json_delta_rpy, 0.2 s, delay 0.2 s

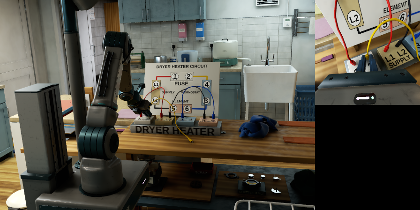R 59 631 85, 26 68 -68, 94 -35 1, 11. Base. Camera 518 -966 556, -24 94 -25, 97 23 -5

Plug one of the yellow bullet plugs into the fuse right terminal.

{"arm": {"grip": 0.21}}
